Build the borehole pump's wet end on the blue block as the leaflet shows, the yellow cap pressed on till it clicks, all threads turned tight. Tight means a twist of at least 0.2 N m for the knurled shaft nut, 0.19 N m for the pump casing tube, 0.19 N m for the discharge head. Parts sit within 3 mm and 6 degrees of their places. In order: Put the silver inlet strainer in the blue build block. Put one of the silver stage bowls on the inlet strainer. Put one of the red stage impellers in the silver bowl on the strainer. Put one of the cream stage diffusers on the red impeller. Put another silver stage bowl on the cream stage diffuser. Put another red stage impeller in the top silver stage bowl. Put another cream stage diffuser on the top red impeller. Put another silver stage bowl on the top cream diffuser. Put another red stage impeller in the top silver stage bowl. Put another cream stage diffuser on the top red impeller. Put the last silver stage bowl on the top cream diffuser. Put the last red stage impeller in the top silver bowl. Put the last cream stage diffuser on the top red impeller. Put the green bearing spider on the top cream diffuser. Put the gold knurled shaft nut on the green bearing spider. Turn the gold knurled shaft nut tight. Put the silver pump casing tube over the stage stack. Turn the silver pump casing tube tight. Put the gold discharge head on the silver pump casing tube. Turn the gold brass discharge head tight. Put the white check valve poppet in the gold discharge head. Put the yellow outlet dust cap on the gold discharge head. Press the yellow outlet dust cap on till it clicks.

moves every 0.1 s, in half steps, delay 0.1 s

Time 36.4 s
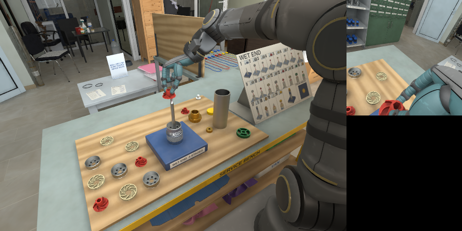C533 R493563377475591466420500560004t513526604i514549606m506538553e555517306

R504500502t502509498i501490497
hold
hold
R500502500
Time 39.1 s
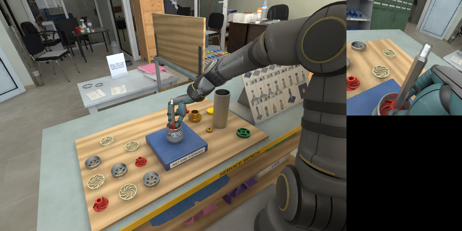C533 R494595377475591466419500559004t514526605i514549606m506538553e558519316

hold
R500500500t500505499i501495499
R500498500t500501500i500499500
R500494500t500499500i500501500
R500488500t500498500i500501500
R500472502t500498500i500502500
R500450502t500497500i499503500
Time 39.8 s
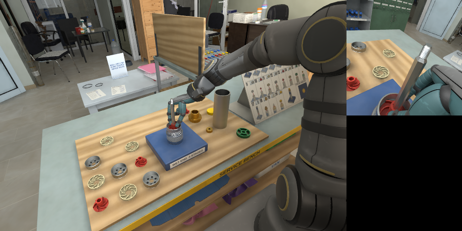C533 R494595377476591466419500559007t514525605i513551606m506538553e558519315

R500418502t500493500i499510499m500499504
R500390500t500488500i500514499
R500370500t500484499i500517499m500499507
R494366500t499482500i500518500
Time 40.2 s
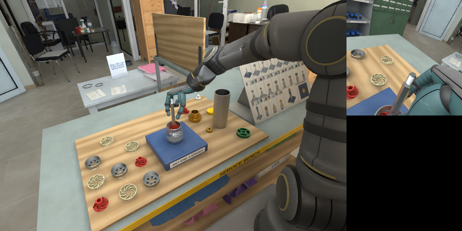C533 R494584377475591466419500559017t513518605i513559606m506537555e556518311

R466386507498504500500m500500505
R433420515498510500500t500493500i500508500
R401468520498516500500
R383510525500522502500
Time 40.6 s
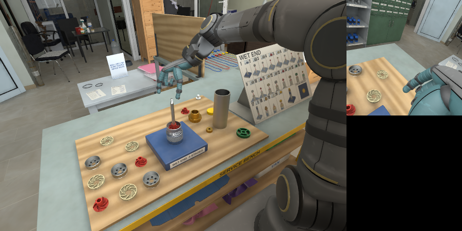C533 R490565378475591466420501560042t513501605i513576606m506536561e555518309

R377544525500524502500
R377564525502524502500
R383580523502522502500
R387590523502520502500
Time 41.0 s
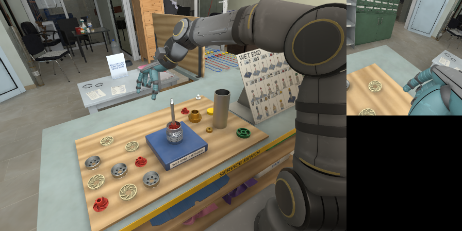C533 R471569382471591469428501570043t513501605i513578605m506536562e553521318

R395598520502520502500t499500500
R397602520502520500500
R401606518502520500500
R403608518500520500500
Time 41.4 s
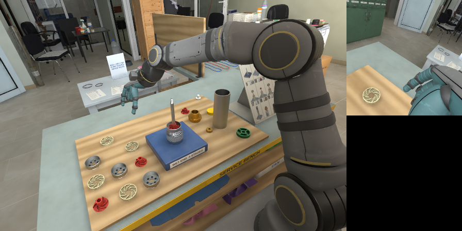C533 R453583386468591473436501577043t513501605i513578605m506536562e545526329

R405608518502520500500
R411604518502520500500
R424586513502516500500
R444566510502512502500
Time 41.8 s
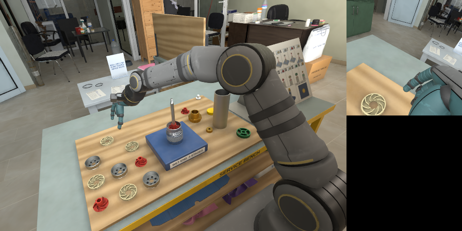C533 R438600389465591476445501584043t512501605i513578605m506536562e531536334

R468540505
R486520503
R496506502500502500500
hold
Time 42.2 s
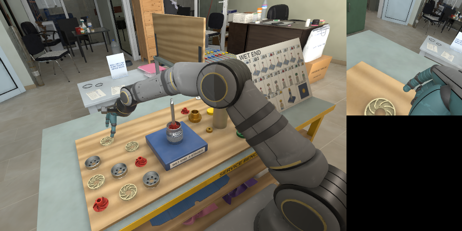C533 R430608390464591478449500586043t512501605i513578605m506536562e523542335

hold
hold
R496512500
R490526496
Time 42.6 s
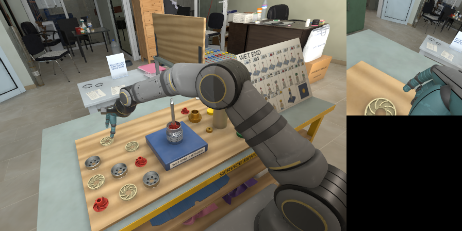C533 R430609390464591478450501587043t512501605i513578605m506536562e523542335

R484540495
R480548493
R480548493
R484542495
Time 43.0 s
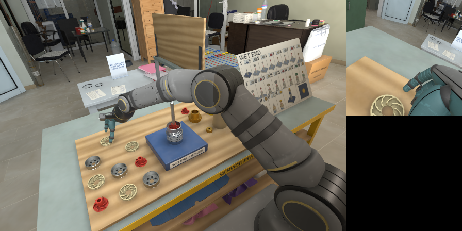C533 R427615389464591478450501586043t512501605i513578605m506536562e520545335

R490528496
hold
hold
hold
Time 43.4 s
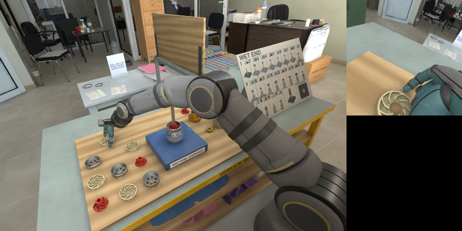C533 R426619389464591478450501586043t512501605i513578605m506536562e518548336

R500502500
Rt501501500
R500500500
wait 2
Rt500505500i500495500
Rt500510500i500489500
Rt500512500i500488500
Rt500503500i500498500
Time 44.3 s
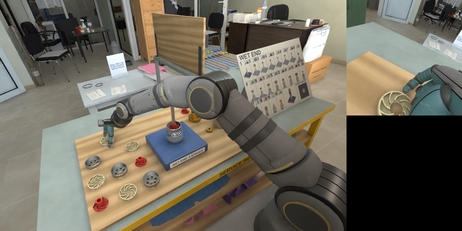C533 R425619388464591478450501586039t513504605i513574605m506536562e518548336

Rt500503500i500497500
Rt500507500i501492500m500500497
Rt500508500i501491500
Rt500509499i501490499
Rt500510499i500490499m500500497
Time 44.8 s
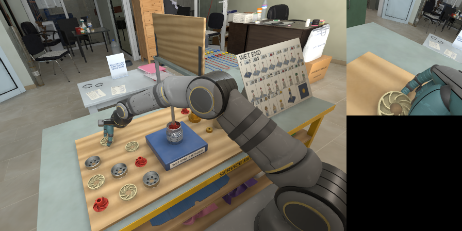C533 R425619389464591478450500587031t513509605i513569606m506537560e518548336

hold
Rt500510499m500500497
Ri500490499m500500497
R502498500
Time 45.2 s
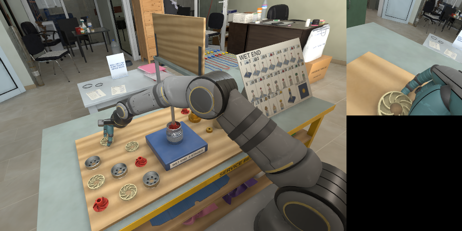C533 R425619388464591478450500586031t513509605i513569605m506537556e518548336

R502482500
R504458500m500501498
R516424499
R532398497
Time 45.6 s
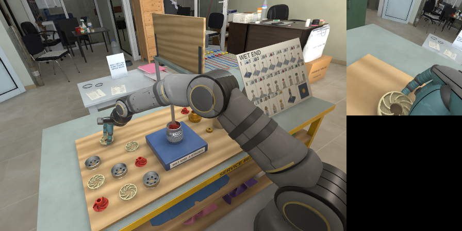C533 R426616388464591478450501586031t513509604i512569605m506537554e518547335

R554386492
R570384487
R580386487500498500500
R584388487
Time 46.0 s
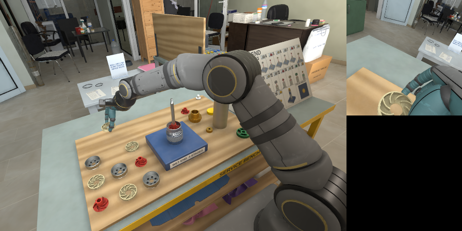C533 R434598387463591479450500587031t513509604i512569605m506538553e526537332

R586390487
R590394486
R595400484500498500500
R603408484
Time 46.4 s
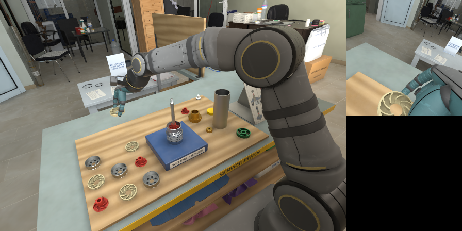C533 R448581385463591479450500586031t513509604i512569605m506538553e538526325

R611420481500496498500
R619434481
R627452481
R631468479
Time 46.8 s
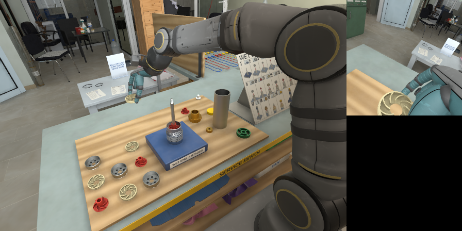C533 R465568382464591478448500586031t513509604i512569605m506538553e548520314

R633484479498498500500
R629494481t499510499
R607500484
R582502489
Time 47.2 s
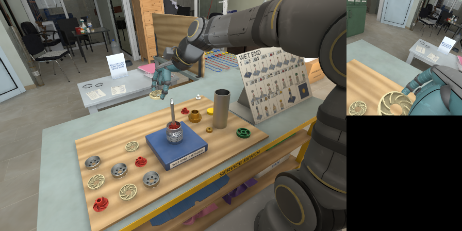C533 R486566378464591478448500585031t513509604i512569605m506538553e555517300

R550502494
hold
hold
hold
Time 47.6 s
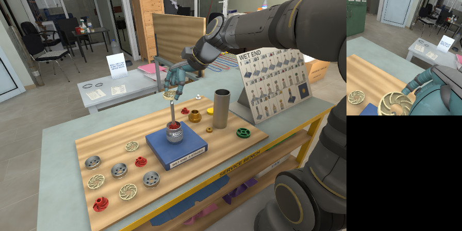C533 R494566377464591478448500585031t512509604i512569605m506538553e556517294

hold
R500504502
R500508500
R500522500
R500538500
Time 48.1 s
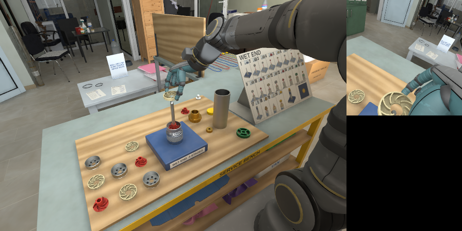C533 R494567376464591477447501585031t512509604i512569605m506538553e556517294

R500564502
R500584502498500502500
R500600502
R502602502
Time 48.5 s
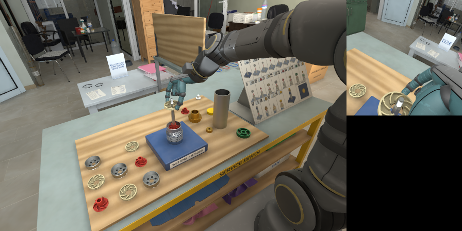C533 R494577376464590477447501585031t512509604i512569605m506538553e556517296

R502586500
R500564500
R500538500
hold
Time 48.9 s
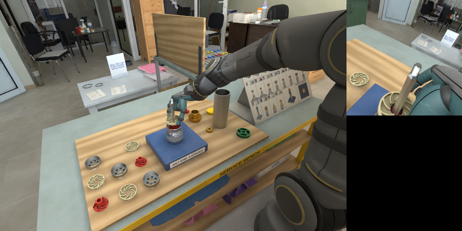C533 R494590376464590477447501585031t512509604i512569605m506538553e556517301

hold
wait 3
R500502502
hold
R500506502
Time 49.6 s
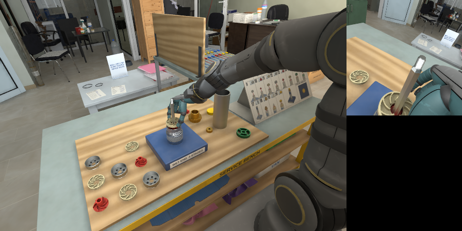C533 R494592376464590477447501585031t512509604i512569605m506538553e555517302

R500510502
R500514502
R500514502
hold
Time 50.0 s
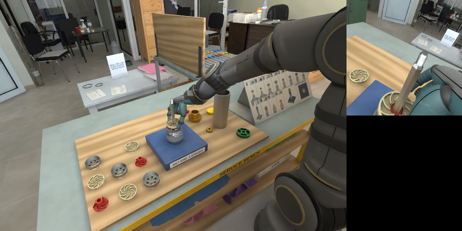C533 R494593376464590477447501585031t512509604i512569605m506538553e555517302

hold
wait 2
Rt500505500i500495500
R500498500t499500500i500499500
Rt500499500i500501500
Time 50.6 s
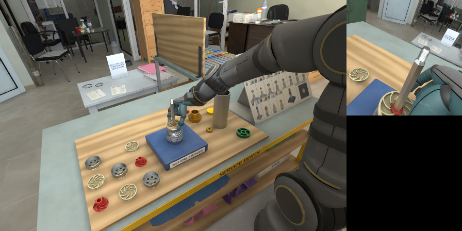C533 R494594377464590477447501585032t512509604i512569605m506538553e555517303

R500496500t500498500i500502500
R502492502t500498500i500502500
R502486502t500497500i500503500
R502470502t500494500i500507500m500499503
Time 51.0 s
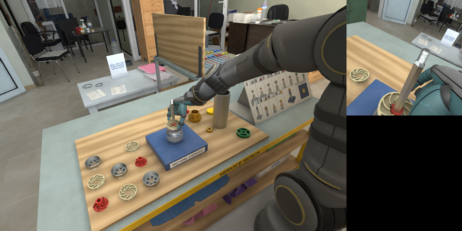C533 R494594376464590477447501585035t512507604i512571605m506538553e555517303

R500450502m500499506
R500418502m500499506
R500390500m500500505
R498370500m500500504
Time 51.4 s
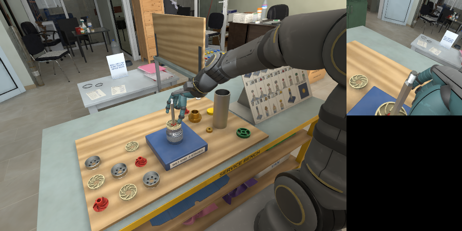C533 R494585377464590477447501585043t512501604i512578605m506536559e556517300

R490366498
R458394490500502500500
R423432481500506500500
R391480472500508500500
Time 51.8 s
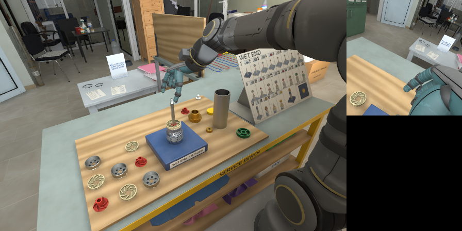C533 R491565376464590477448501585043t512501604i512578605m506536562e557517295

R377518469500510500500
R373546469500512500500
R377564471502512500500
R383576471502510502500
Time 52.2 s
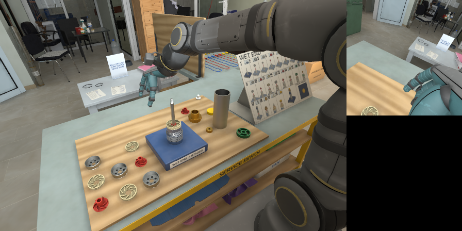C533 R472568371463591479453501588043t512501604i512578605m506536562e554517298

R387584471500510502500
R391590472500508502500
R393596472500508502500
R397600472500510502500
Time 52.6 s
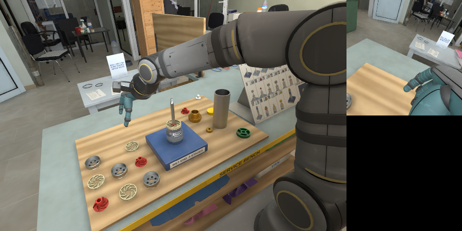C533 R454581367462591481458501591043t512501604i512578605m506536562e548519309

R399602472500510502500
R403600474502510500500
R407596478502510500500e403548516
R423580483502508500500
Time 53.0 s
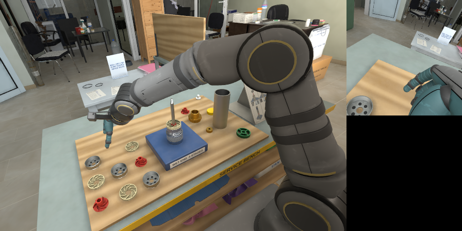C533 R437598362461591483462501593043t512501604i512578605m506536562e535524316

R443560488502508500500
R468534493
R484516497
hold
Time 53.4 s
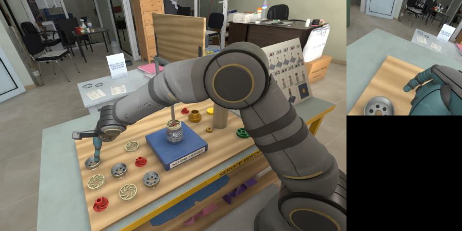C533 R428607360461591485466501594043t512501604i512578605m506536562e523530317

hold
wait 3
R504498502
hold
hold
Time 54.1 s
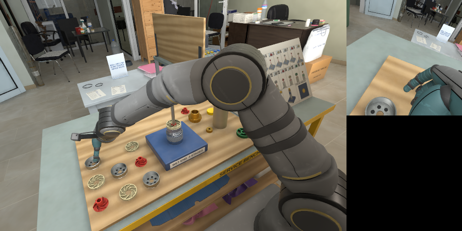C533 R427608360461591486466500594043t512501604i512578605m506536562e522531317

R502498502
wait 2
R496512500
R488526500
R482542499
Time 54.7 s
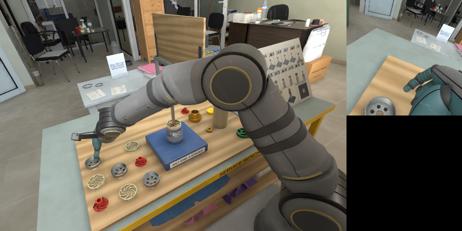C533 R427608360461591486466500594043t512501604i512578605m506536562e522531317

R478548497
R478548497
R480542499
R488528500
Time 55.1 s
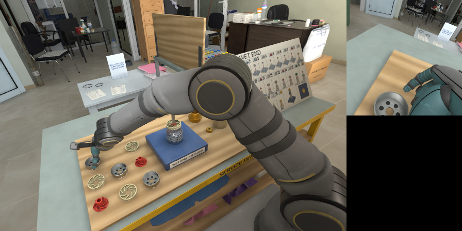C533 R424616360461591485466500594043t512501604i512578605m506536562e517535317

R494514500
hold
hold
hold
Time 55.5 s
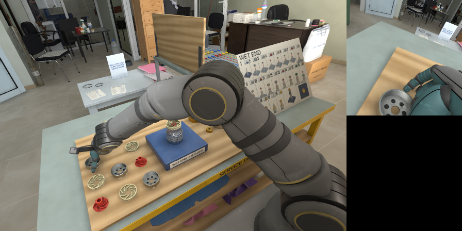C533 R422619360461591486466500594043t512501604i512578605m506536562e515537317

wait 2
Rt500505500i500495500
Rt500511500i500489500
Rt500512500i500489500
Rt501500500i501499500
Rt501503500i501497500m500500499
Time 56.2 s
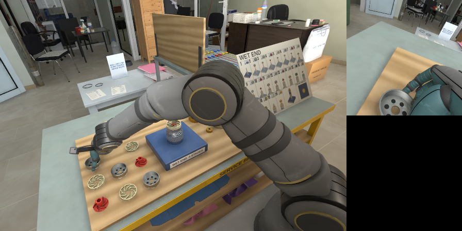C533 R422619359461591486466500594032t512508605i512570605m506536562e515537317

Rt501508500i501492500m500500497
Ri501491499
Rt500510499i500490499m500500497
Rm500500497
Rt500510499
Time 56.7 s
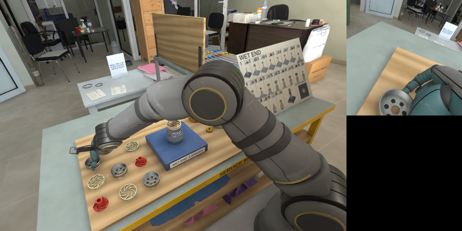C533 R422619359461591486466500594030t513509605i513568605m506536559e515537317

Rm500500497
hold
R502494500
R502478500i501491499m500500498
R506454502
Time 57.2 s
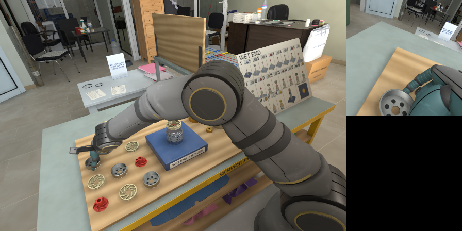C533 R422618359461591486466500594030t513509605i512568605m506536555e515537317

R520422507
R536398511
R559386516m500501499
R575384519
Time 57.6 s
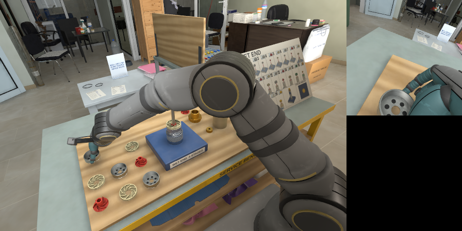C533 R424609360461591486466500594030t512509605i512568605m506536554e520533317

R585386521
R589388520
R591390522
R595392522
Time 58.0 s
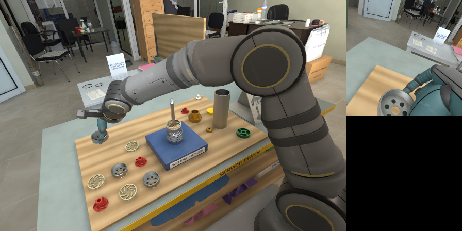C533 R437590363460591486466500594030t512509605i512568605m506537553e534524315

R601400524
R607408526
R617424529
R625438531
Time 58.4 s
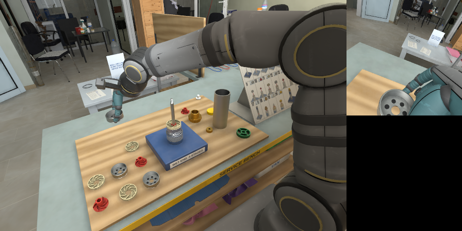C533 R452574367460591486466500594030t512509605i512568605m506537553e547518307

R631456533
R633470533
R636486535
R629496533
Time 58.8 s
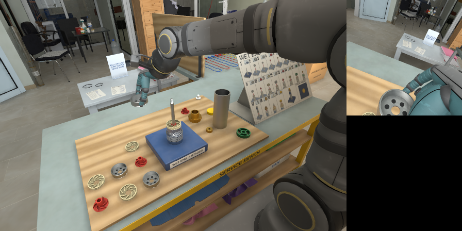C533 R473566371461591486466500594030t512509605i512568605m506537553e555517297

R609502528
R583502521
R551502514
hold
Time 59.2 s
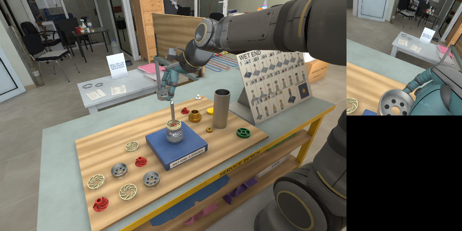C533 R492565376460591486466500594030t512509605i512568605m506537553e560517291

hold
hold
hold
hold
hold
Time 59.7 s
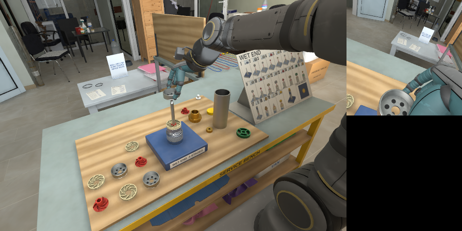C533 R495565377461591486466500594030t512509605i512568605m506537553e560517290

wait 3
R498504500
R498508498
R498516498
R500522498
R500530500
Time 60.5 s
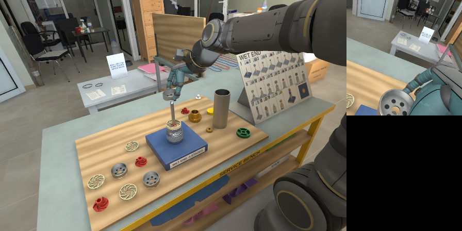C533 R494566376461591486466500594030t512509605i512568605m506537553e560517290

R500534502
R500538502
R500542502
R502556502
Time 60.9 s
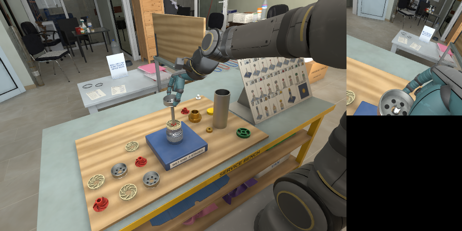C533 R494572376461591486466500594030t512509605i512568605m506537553e560517291

R502570502
R502580502
R500582500
R500568500500502500500
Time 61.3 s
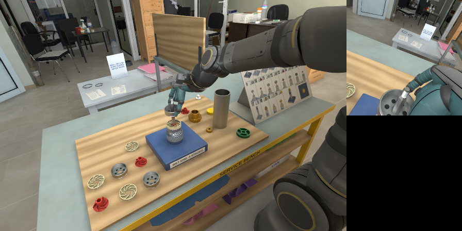C533 R494582376461591485466500594030t512509605i512568605m506537553e559517294

R502552500
R502530502
hold
hold
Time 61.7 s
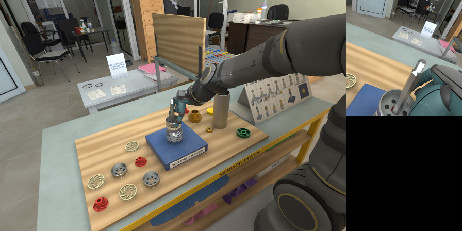C533 R494591376461591486467500594030t512509605i512568605m506537553e558517297

hold
hold
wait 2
Re508500506
hold
